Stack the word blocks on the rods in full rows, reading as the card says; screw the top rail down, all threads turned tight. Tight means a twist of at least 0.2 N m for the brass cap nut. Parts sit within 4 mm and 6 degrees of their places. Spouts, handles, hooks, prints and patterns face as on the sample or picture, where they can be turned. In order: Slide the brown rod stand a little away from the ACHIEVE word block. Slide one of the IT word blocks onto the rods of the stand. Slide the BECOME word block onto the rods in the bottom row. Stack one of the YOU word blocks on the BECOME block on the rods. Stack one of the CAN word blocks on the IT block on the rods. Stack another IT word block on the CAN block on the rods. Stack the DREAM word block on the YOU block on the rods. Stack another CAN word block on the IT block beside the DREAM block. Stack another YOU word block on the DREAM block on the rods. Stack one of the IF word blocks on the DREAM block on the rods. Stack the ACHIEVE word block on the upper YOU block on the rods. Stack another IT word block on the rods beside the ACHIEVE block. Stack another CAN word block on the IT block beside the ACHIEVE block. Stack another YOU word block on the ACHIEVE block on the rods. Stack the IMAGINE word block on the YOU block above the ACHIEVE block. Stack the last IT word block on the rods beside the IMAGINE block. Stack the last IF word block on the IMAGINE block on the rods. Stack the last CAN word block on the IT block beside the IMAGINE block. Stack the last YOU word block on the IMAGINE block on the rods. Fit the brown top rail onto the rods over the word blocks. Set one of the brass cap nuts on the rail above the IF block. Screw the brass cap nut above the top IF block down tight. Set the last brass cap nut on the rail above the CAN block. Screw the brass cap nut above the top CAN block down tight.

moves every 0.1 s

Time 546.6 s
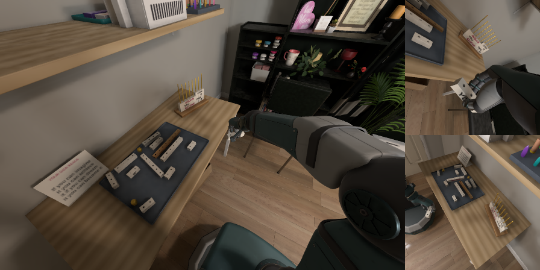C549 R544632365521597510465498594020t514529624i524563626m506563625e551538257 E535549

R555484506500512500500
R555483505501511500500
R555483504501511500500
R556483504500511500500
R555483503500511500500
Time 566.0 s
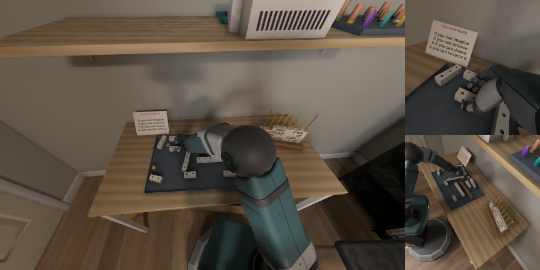C549 R461663367454589500500500600035t515522625i524572626m506572625e522555285 E526549

R500509500
R500505500
hold
hold
R501500500
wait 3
R500500500t500507500i499493500m500495500
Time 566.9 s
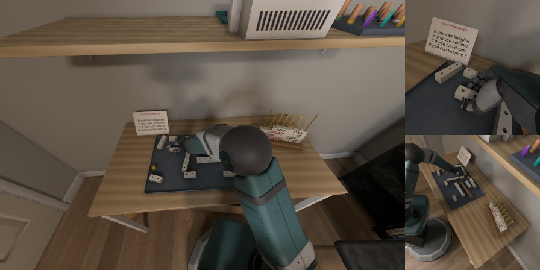C549 R461665367453589500500500600035t515522625i524572626m506572625e521557287 E526549

hold
Ri500493500m500495500
Rt500506500i500493500m500495500
Rt500503500m500495500
Rt500500499i500498499m500494500
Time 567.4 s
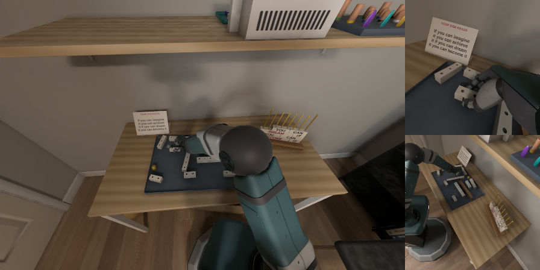C549 R461665367453588500500500600021t515528625i524563627m506564626e521557287 E526549

Rt500505498i499495498m500499499
Rt501511497i499494498m500498498
Rt501515496i499493498m500497498
hold
Rt502513497
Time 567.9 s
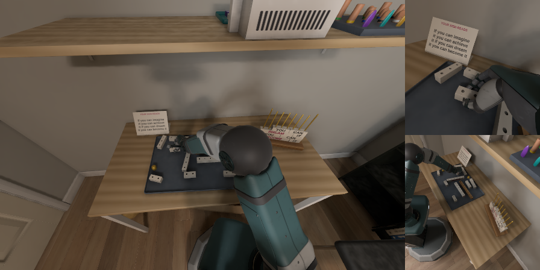C549 R461665367453589500500500600020t514529624i524563626m506564625e521557287 E526549

Rt502512497
hold
hold
R500499500501496496500t501506499i499496499m500498499
R499499500501492491500t500501500i500499500m500499500
R498499501501488488500t500498500i500502500m500502500
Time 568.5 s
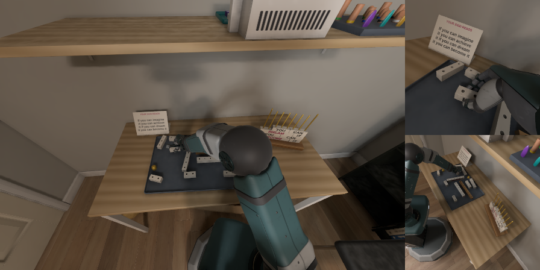C549 R461665367459591498494500600021t514528625i524563626m506565625e521557287 E526549

R497499501502485486500t500498500i500503500m500503500
R497499500503482485500
R497499500504481485500m500501500
R497499500505481486500i500503500
R497499499506480486500i500502500
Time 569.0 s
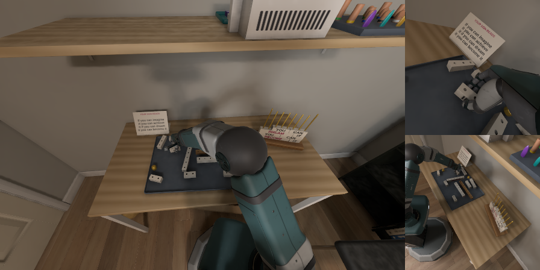C549 R461665367488599495460499592026t514526625i524567626m506567625e520558287 E526549

R497499498506480487500
R498499498507481488500t501500500
R498499499506484491500
R498499499505487492500
R499500499505489493500
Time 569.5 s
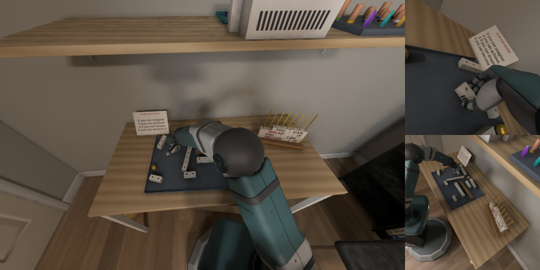C549 R460665367507600505435500576026t515526625i524568626m506567625e518558287 E526549

R499500499504490495500
R500500499502494497500
hold
R500500500500500500500
hold
Rt500496500i500504500m500504500
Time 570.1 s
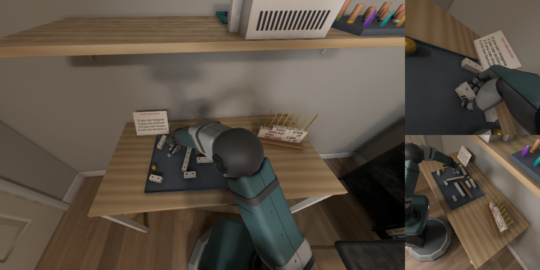C549 R460665367510599509430501571026t515526625i524568626m506567625e518558287 E526549

hold
R501499500
hold
hold
hold
R500490500m500501500
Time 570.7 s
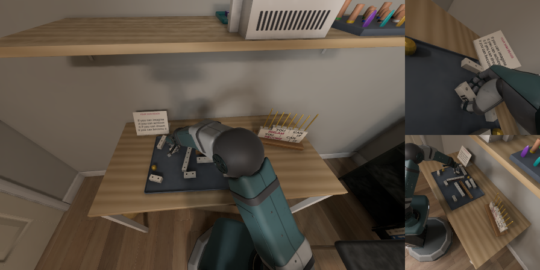C549 R461665367510599509430501571034t515522625i524572626m506571625e518558287 E526549

R500481500
R499476499
R498478498499501501500
R494486495498503503500
R491496492498504504500
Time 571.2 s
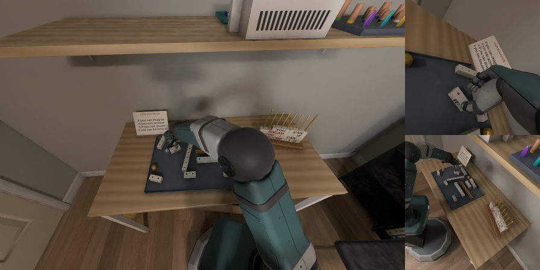C549 R460655366509599508430501572035t515522625i524572626m506572625e520554283 E526549

R492505494498503503500
R496507497
R499505499499501501500
hold
R500500500500500500500
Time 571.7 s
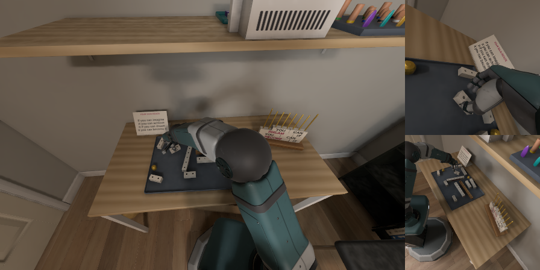C549 R457657364506600505433500575035t515522625i524572626m506572625e519555283 E526549

R501500500
R501501500500501500500
R500503500498505503500
R500505501496509505500
R500509502496510505500
R500511501496508505500
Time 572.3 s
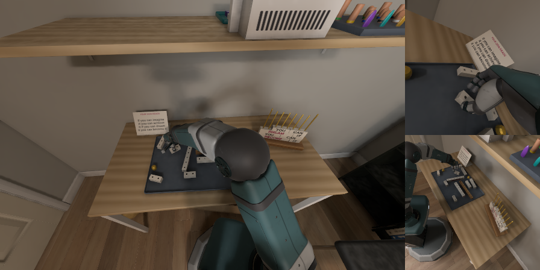C549 R457659364500600501441500581035t515522625i524572626m506572625e519556284 E526549

R500512500498505503500
R500512500
R500509500
R500506500
hold
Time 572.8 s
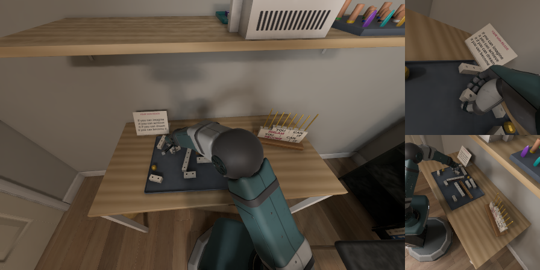C549 R457664364498600499445500583035t515522625i524572626m506572625e517558286 E526549

hold
hold
Rt500506500i500492500m500495500
hold
Ri500492499m500495500
Rt500505500i499492499m500494500
